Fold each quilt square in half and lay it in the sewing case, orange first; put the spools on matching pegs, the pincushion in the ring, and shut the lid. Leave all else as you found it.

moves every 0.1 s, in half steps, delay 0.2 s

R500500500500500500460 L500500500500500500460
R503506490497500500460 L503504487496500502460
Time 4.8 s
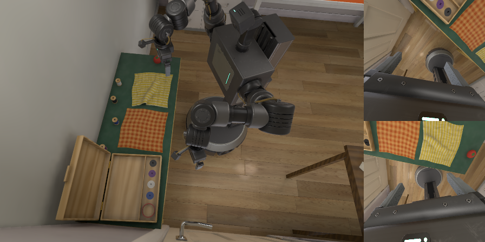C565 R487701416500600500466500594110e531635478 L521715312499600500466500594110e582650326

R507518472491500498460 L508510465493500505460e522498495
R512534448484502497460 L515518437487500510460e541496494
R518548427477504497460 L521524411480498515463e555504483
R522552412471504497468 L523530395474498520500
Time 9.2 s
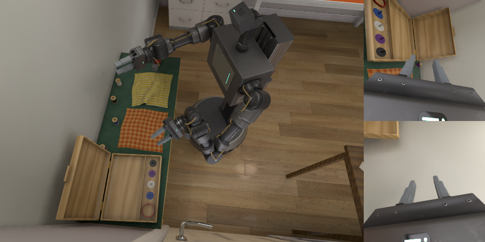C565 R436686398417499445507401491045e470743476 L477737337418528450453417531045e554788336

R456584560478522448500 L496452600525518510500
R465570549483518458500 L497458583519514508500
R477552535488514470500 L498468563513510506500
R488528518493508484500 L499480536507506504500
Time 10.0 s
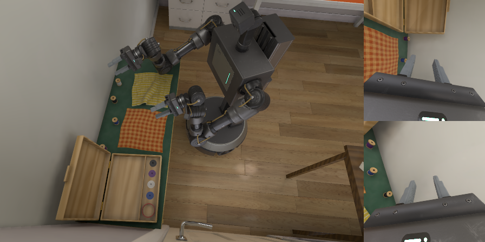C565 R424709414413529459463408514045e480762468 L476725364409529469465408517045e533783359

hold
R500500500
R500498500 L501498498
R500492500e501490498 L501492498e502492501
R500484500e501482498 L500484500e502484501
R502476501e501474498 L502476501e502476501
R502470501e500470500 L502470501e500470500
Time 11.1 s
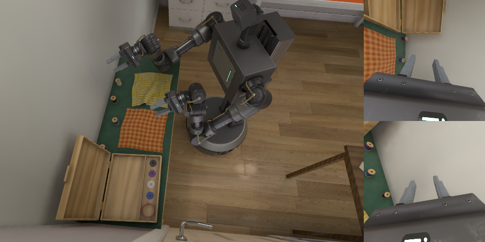C565 R424702414413529459463408514045e480755468 L476718364409529469465408517045e533776359

R502446501e498448496 L500446500e493448502
R500454500e498452499 L500452500e499454502
R501454498e500452500 L500454500e500454500
R500454500e500452500 L500454500e501454498
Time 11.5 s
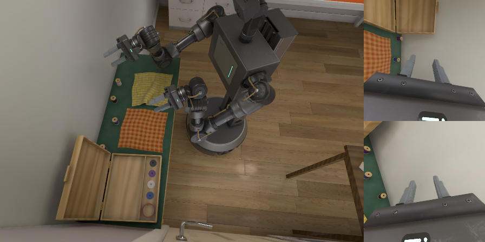C565 R424691414413529459463408514045e480744467 L476707364409528469465408518045e532765359

R500452500e500452500 L500452500e501454498
R500452500e500452500 L500454500e500454500
R502456501e500454500 L500456500e501456498
R502454501e500454500 L500454500e500456500
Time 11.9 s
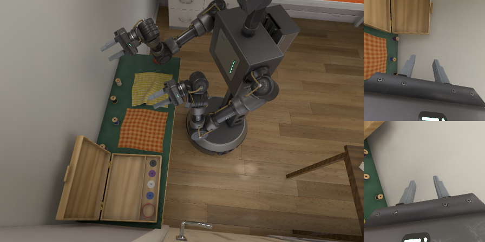C565 R424682414413529459463408514045e480735467 L476698364409528469465408517045e532756359

R500452500e500452500 L501452498e500452500
R501452498e499452502 L502452501e500454500
R500452500e500452500 L502452501e500452500
R500454500e499454502 L500454500e501454498
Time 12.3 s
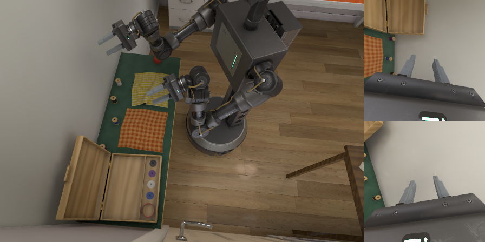C565 R424672414413529459463408514045e480726467 L476688364409529469465408517045e532747359

R500454500e500452500 L500452500e500454500
R502456501e500454500 L500456500e503456500
R502452501e500452500 L500454500e500454500
R500454500e499454502 L500456500e501456498
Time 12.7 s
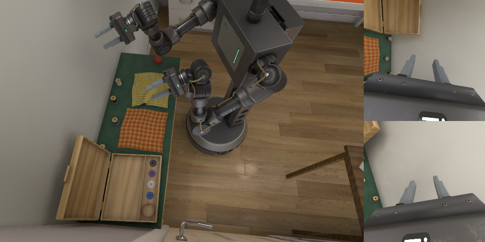C565 R424663414413529459463408514045e480716467 L476679364409529469465408517045e532737359

R500454500e498452499 L500452500e497454500
R500458500e500456500 L500456500e500456500
R500456500e500456500 L502456501e500456500
R500454500e500454500 L502454501e500456500
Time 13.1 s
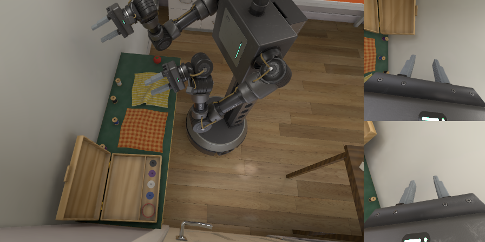C565 R424654414413529459463408514045e480707467 L476670364409528469465408517045e532728359

R502454501e500454500 L500454500e500454500
R502456501e500454500 L500456500e501456498
R500454500e500454500 L501456498e500456500
R500454500e498454499 L501454498e499456502
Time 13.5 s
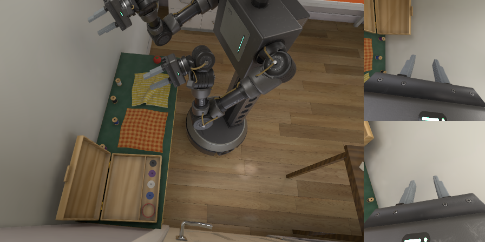C565 R424645414413529459463408514045e480698467 L476661364409528469465408517045e532719359

R500454500e500454500 L500454500e499454502
R500456500e499454502 L500456503e501456498
R500456500e499454502 L502456501e501456498
R502456501e500456500 L500456500e500456500
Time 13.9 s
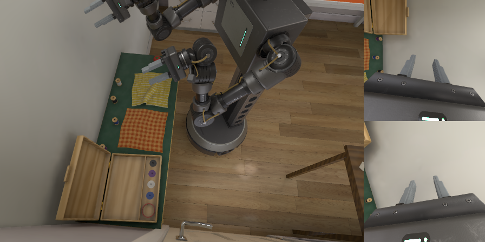C565 R424636414413529459463408514045e480689467 L476652364409529469465408517045e532710359

R502458501e500458500 L500458500e503458500
R500464500e501462506 L500464500e508464496
R500474500e499470507 L500472500e510472498
R500482500e499480504 L500482500e506482499
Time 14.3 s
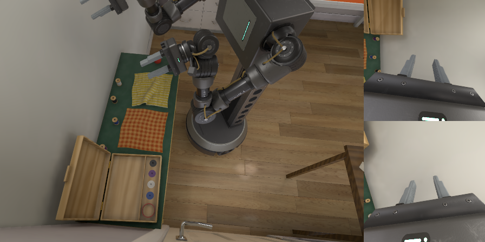C565 R424627414413529459463408514045e480680467 L476643364409529469465408517045e532702359

R500490500e500490500 L500490500e500490500
Re498496499 L500496500
hold
hold
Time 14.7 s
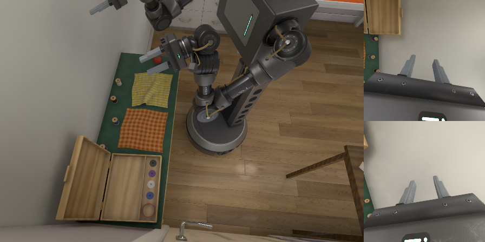C565 R424623414413529459463408514045e480676468 L476639364409529469465408517045e534697359

hold
hold
B505500504
B516500513
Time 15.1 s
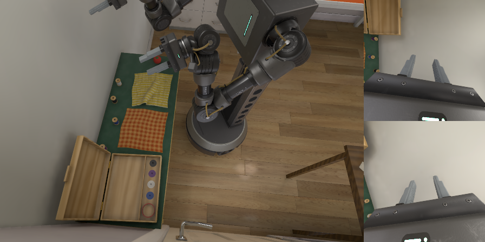C565 R424623414413529459463408514045e480676468 L476639364409529469465408517045e533697359

B531501525
L489506491 B544501535
R486510486 L487508487 B552502541
B553502542
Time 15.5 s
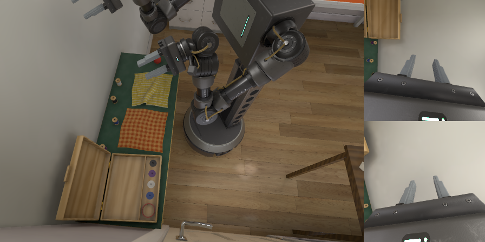C565 R420622403415528454463408513045e473676461 L474638356411528464465408516045e531697354

B549502539
B538501529
B523501518
R511490514 L510492513
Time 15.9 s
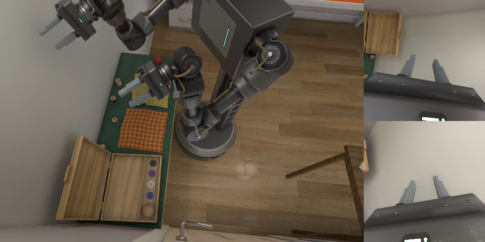C565 R404624371422529445461408507045e452676438 L463640330416529454462408511045e523697338

hold
hold
hold
hold
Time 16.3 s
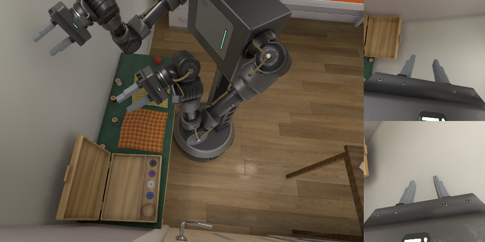C565 R403623367423529443461408507045e448676431 L464639328417528452463408510045e521697334

hold
hold
hold
hold
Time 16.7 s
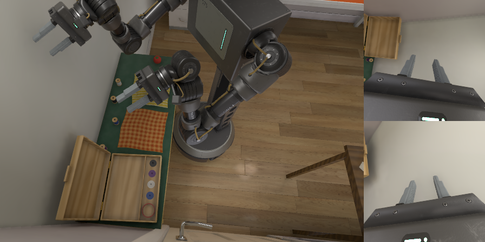C565 R403623366423529443461408507045e448676431 L463640327417529452462408510045e521697334

hold
hold
R504524498 L496522499504502495500
R513548503498502496500 L495546503505504491500
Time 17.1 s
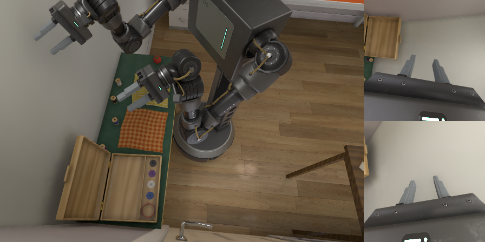C565 R403623367423529443461408507045e448676431 L464639328417528452463408511045e521697334

R521578509497504495500 L492574509508506484500
R527598511496506492500 L490592512509508479500
R530614511498506490500 L489606514512508476500
R530618511499504489500 L487610513512508476500
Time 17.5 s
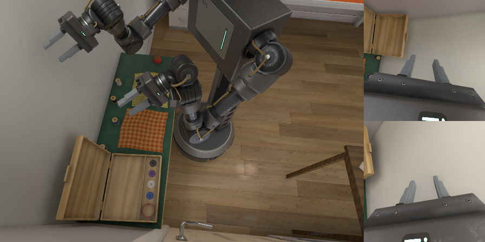C565 R406634368422530445459409509045e448682436 L462650329418537456456411508045e524702337

R531620510500504487500 L488610511511508478500
R532620511501504486500 L488608511509508476500
R535620513501504483500 L488610511510508475500
R535620513504504480500 L490608512510508475500
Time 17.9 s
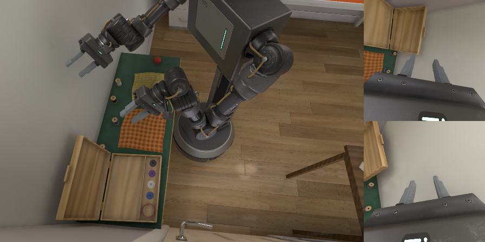C565 R412658370423535447452413511045e447692450 L460672331423553464442419504045e533712344

R536620516503504477500 L490608512510508475500
R539622516505504475500 L490608512509508474500
R539620519506504474500 L490608512509508474500
R539620519507504472500 L490606512509508474500
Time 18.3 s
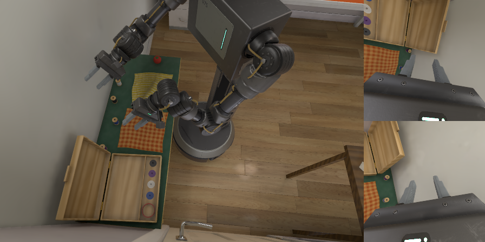C565 R419682373427546450441420512045e450700460 L457693333432568472429430503045e540719351

R540620520508506471500 L491606511509508474500
R541620523510506469500 L493604512507508472500
R544618525510506469500 L494604513507508472500
R545620527511506468500 L493604512507508472500
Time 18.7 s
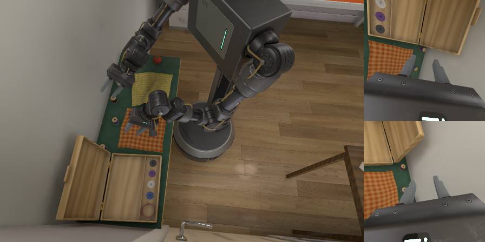C565 R427706377436562455427432510045e460711466 L455715336444581480417444504045e543721357

R547616528512506466500 L494602511507506472500
R547618531513506465500 L496602512506506471500
R549616532513508465500 L496600512504508473500
R547614534514508467500 L497598513506508474500
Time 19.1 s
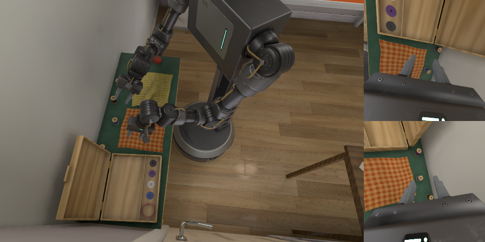C565 R436729383450578463414450509045e476721469 L454736338461591487408461506045e543722360

R546604532514506470500 L498590512506506477500
R542596531511506473500 L498582512504506480500
R540588530513506472500 L500576510504506480500
R540586530515506469500 L501574508502506478500
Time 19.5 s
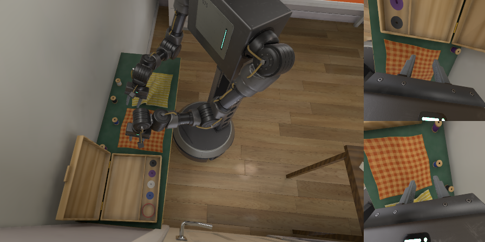C565 R445752389468591472405469509045e493728469 L453755340477597492403478509045e541721360

R542586531517506467500 L501574508503506477500
R542584531517508467500 L499574507503506477500
R535568526513506475500 L499560507504504483500
R525548520510504482500 L501542506502504488500
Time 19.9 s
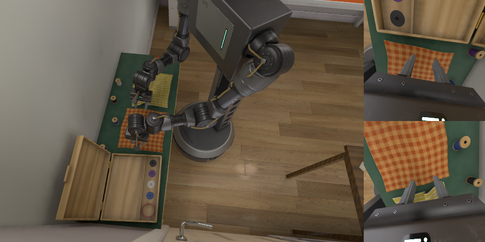C565 R453769395488598483401489512045e505729466 L453771342492599494401493513045e535718359

R511524512 L502520504
R505508504503500497500
L500500500500500500500
hold
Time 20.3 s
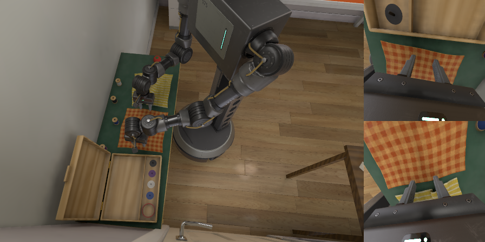C565 R458778398498599489401500514045e509729463 L453778343499600495401500515045e530714358

R500500500
hold
R502510501 L500510500500498500500
R506530502 L500530500500494500500
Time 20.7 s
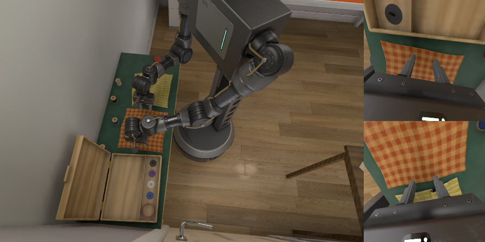C565 R458778398498599489401500514045e508729463 L453778343499600495401500515045e530714358

R507544501 L500542500500492500500
R507546501 L499542502500492500500
R503538500 L499536502
R503530500 L499532502
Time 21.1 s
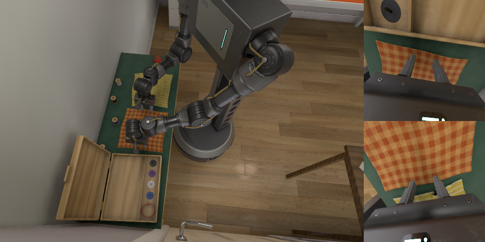C565 R459784399498599489401500514045e508729465 L453784343500600495401500511045e529713358

R500522500 L500522500
L500510500
R500508500500502500490 L501508498500500500460
R500508500500502500490 L501508498500502500490
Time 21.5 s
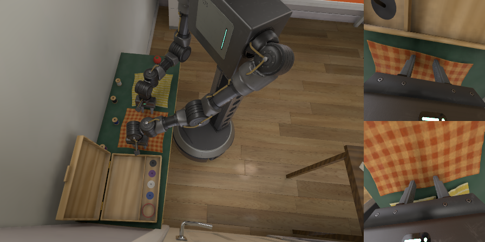C565 R459789398498599489401500513045e506729466 L453789343499600495401500510045e527712358

R500508500500502500490 L501508498500502500490
R499508502500502500490 L500508500500500500490
R497508500500502500490 L500508500500500500490
R497508500500502500490 L500508500500500500490
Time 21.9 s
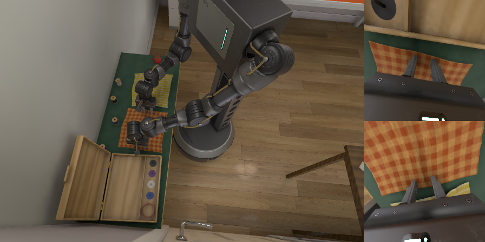C565 R459789398498599489401500514036e507729466 L453789343499600495401500511035e527712358

R497508500500500500490 L500508500500500500490
R497508500500500500490 L498508499500500500490
R499508502500500500490 L498508499500500500490
R499508502500500500491
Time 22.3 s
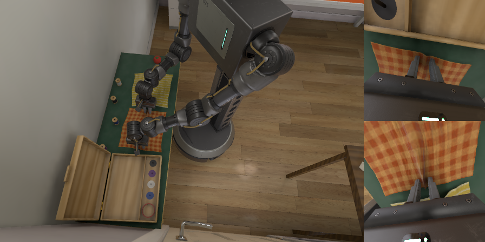C565 R459789398498599489401500515019e507730466 L453789343499600495401500510026e527712358

R497508503500500500495 L500508500500500500492
R496508502501500498495 L500508500500500500492
R497508503501502498495 L500508500500500500493
R499510502
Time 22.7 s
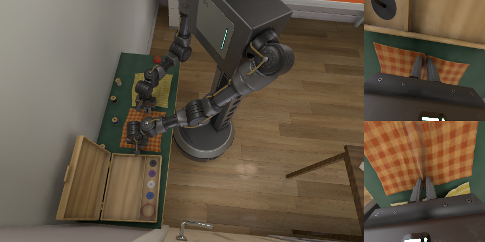C565 R459789398498599488401500515010e507730466 L453789343499600495401500511010e527712358

hold
hold
R499486502501500508500 L500486500499502502500
R497462500502500517500 L500460500499502504500
R497430497501500524500 L498428499500502510495
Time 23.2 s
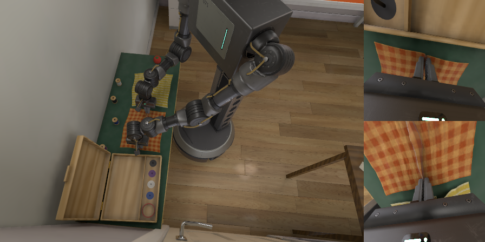C565 R459789398498599489401500515002e507729466 L453789343499600495401500511007e527712358

R500412497500500528500 L500410497500502513500
R496406492500500531500 L501404493500502513500
R490408487499500533500 L497408485500500513500
R482412478495498532500 L492412475498498512500
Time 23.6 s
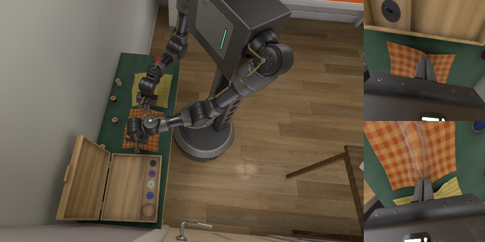C565 R459777398484598489402485516002e501730474 L453777343493600495401494512002e533716359

R477416471489496532500 L487416469496494512500
R473416463486496533500 L486416463494492513500
R473420460485496531500 L488420461494494513500
R477438465488496524500 L489436466494496511500
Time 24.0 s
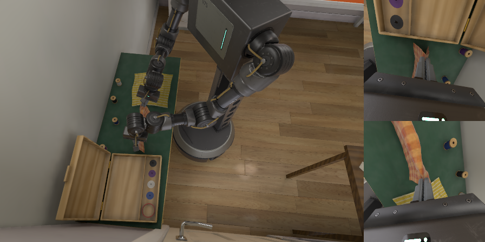C565 R456759394462591486408464515002e483725478 L452759339485599494402486511002e535717359

R482458478492498516500 L492458475496496507500
R490478487495498509500 L496480486
L498492496499498502500
hold
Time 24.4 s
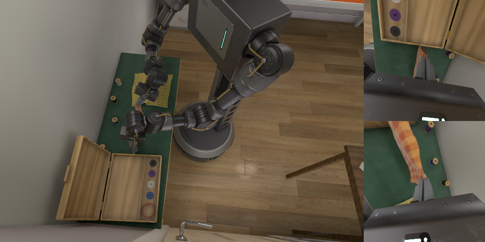C565 R451746388447582478415449517002e467717475 L449746333478597490403478508002e534716356

R502500501
hold
hold
hold
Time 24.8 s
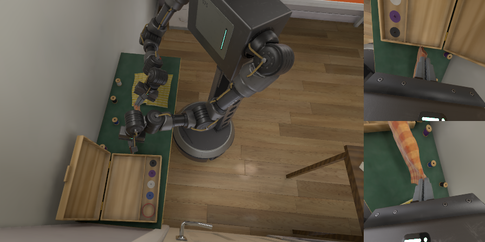C565 R451745387445580477416448517002e466716474 L449745332477597489403478507002e534716355

hold
L500500500
hold
B507500507
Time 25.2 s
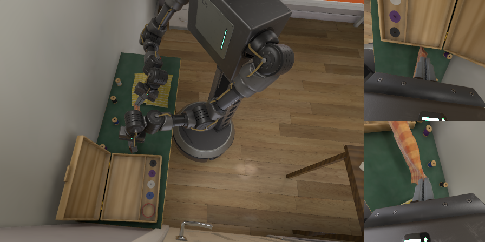C565 R451745387446581477416448517002e466717474 L449745332477597489403478507002e534716355

B520500521
B536501533
R493506489 B547501538
L493508489 B554501545
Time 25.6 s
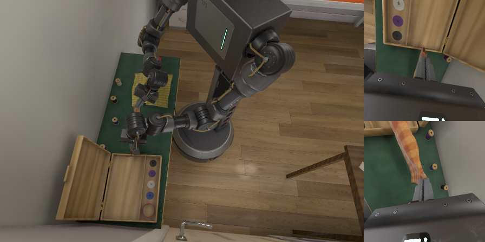C565 R451745381446580473416448513002e461717468 L452744326477597487403478503002e534716352

B555501548
B550501545
B538500536
L506496505 B524499522
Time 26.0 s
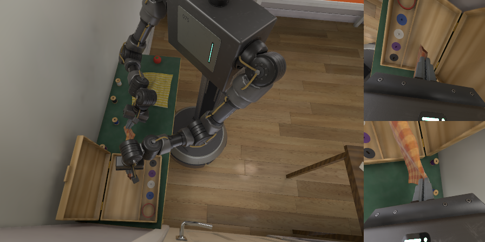C565 R441746350451581467414448501002e440717439 L450746296480597485403478488002e530716335

B509499507
R501496511 L501494511
hold
hold
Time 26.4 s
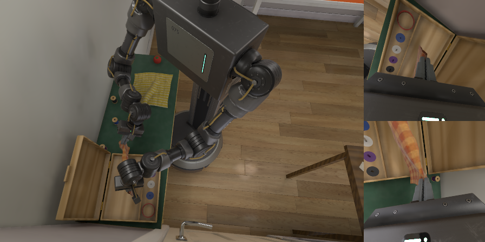C565 R439746334454581464415448494002e431717423 L452746280481597484404478481002e527716326

L499502494
hold
hold
R500498503
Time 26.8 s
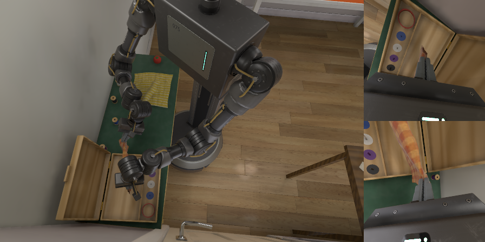C565 R439745336454580463415448495002e431717424 L452745282481597483404478482002e528716327

hold
hold
hold
B500500500
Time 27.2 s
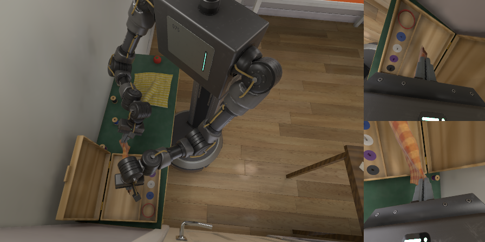C565 R439745336454580463415448494002e431717423 L452745282481597483404478481002e528716326

hold
hold
hold
hold
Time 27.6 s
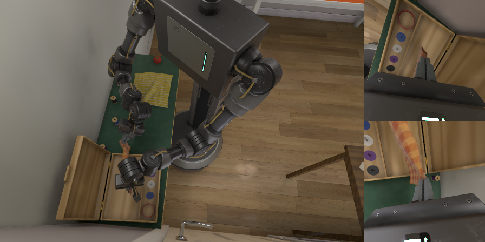C565 R439745335454581463415448494002e431717423 L452745282481597483404478481002e528716326

hold
hold
hold
R490502490500504500500 L480502489499504504500
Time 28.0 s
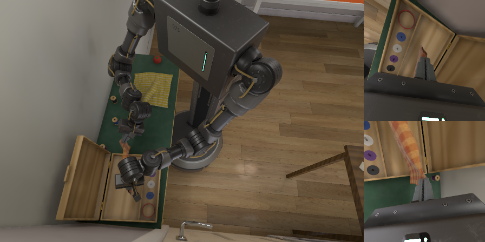C565 R439745335454581463415448494002e431717423 L452745282481597483404478481002e528716326

R480506474501508498500 L459504471498510512500
R465508454504514498500 L431508452497516516500
R457512442504516498500 L414514438496520520500
R455512438504518498500 L403514432495524525500
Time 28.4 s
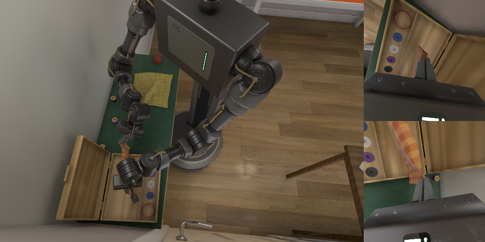C565 R438746333453581464414448496002e431716422 L449745280477596483405475484002e525714326

R457516442503518497500 L408514435495522525500
R467518455503516497500 L427518453496518520500
R478528469501510498500 L453526469497512513500
R494546482 L480548484498508509500
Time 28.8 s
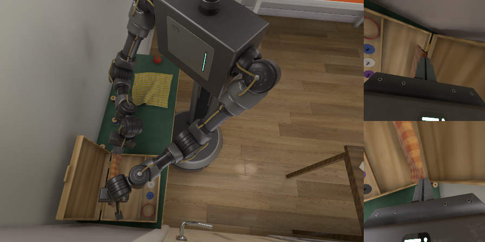C565 R429749321451583473414450505002e434714410 L431749267462591486408461499002e514704321

R506564492500502500500 L502564491
R527568496504502495500 L528570497501500498500
R545562498506500492500 L545562498504500495500
R558556498508500491500 L558558498505502494500
